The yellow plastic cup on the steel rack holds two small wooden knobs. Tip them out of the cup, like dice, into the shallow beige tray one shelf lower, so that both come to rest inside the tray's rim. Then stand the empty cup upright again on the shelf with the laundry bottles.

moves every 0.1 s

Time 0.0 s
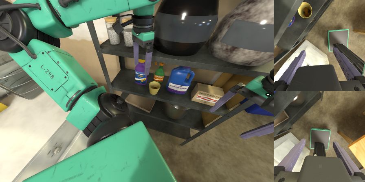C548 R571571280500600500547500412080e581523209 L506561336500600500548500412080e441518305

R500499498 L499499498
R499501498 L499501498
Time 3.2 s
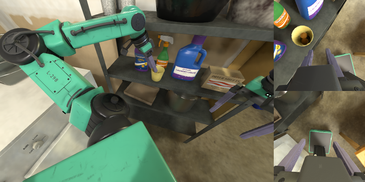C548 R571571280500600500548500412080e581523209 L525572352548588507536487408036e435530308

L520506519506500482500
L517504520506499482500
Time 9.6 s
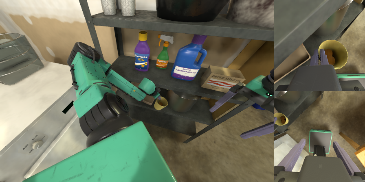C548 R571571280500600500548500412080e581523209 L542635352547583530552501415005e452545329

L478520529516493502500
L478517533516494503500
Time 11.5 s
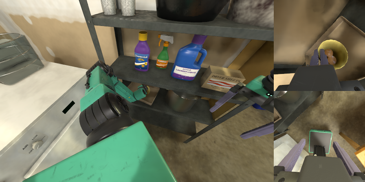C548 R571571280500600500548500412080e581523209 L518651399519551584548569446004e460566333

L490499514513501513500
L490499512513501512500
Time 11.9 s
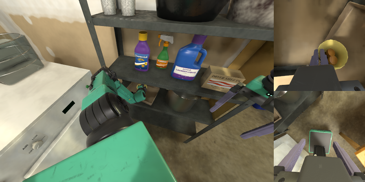C548 R571571280500600500548500412080e581523209 L514651405512537592532586461004e464572332

L493498509512501513500
L493498508512501512500e512514498
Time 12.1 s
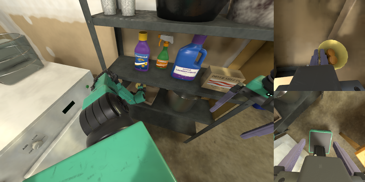C548 R571571280500600500548500412080e581523209 L513651407510530595522592469004e466576332

L494498506511501512500
L496498505511500511500
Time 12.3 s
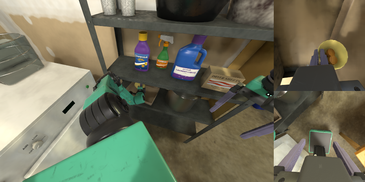C548 R571571280500600500548500412080e581523209 L511651409508523597513596477004e468579331

L496498503510500511500
L496498502510501511500
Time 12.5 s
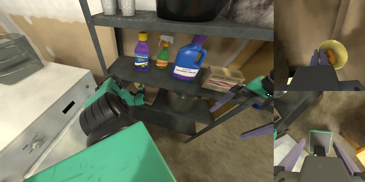C548 R571571280500600500548500412080e581523209 L511651410506516599505599484004e470582330

L497499501509501511500
L498499500509501510500
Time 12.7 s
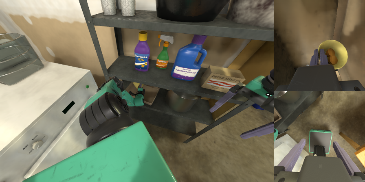C548 R571571280500600500548500412080e581523209 L510651411506509599496600491004e472585329

L498498499509501510500
L498498498508500510500
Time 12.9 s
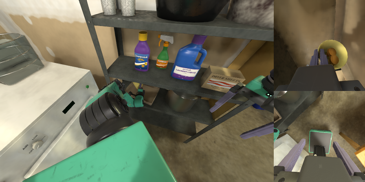C548 R571571280500600500548500412080e581523209 L510651411507503600489599498004e474588328

L498499497508500510500
L498499497508501510500
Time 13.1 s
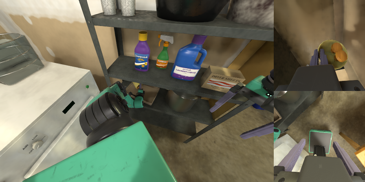C548 R571571280500600500548500412080e581523209 L509651411507498600481598503004e476590326

L498499497508501511500
L498499496508500511500
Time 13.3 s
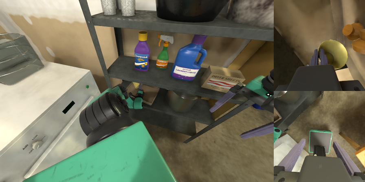C548 R571571280500600500548500412080e581523209 L509651410508492599473596510004e477593324

L499499495507501510500
L499498495506501508500
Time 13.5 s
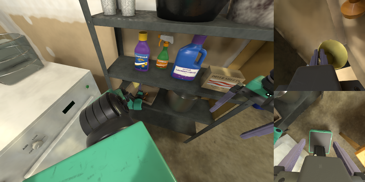C548 R571571280500600500548500412080e581523209 L509651409510488599465593515004e479596322

L500498497504500504500
L500498498
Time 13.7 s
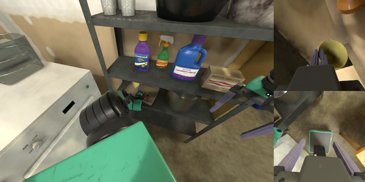C548 R571571280500600500548500412080e581523209 L509651409510485598462591518004e480597321

hold
hold
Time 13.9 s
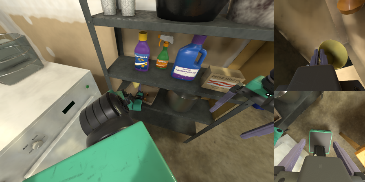C548 R571571280500600500548500412080e581523209 L509651409510485598462591518004e480597321

L500500498497501497500
L501502497493502494500
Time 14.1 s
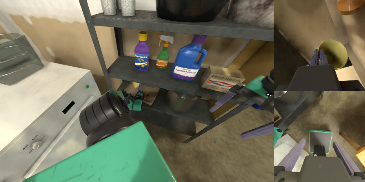C548 R571571280500600500548500412080e581523209 L509651409510485598463591517004e479596321

L503502496490502490500
L505500495488502488500
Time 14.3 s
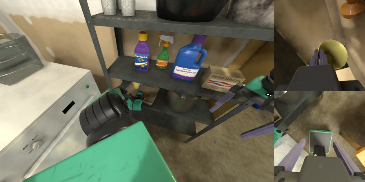C548 R571571280500600500548500412080e581523209 L510652408511493599471595510004e476593324

L506499493487503487500
L506498491487503487500
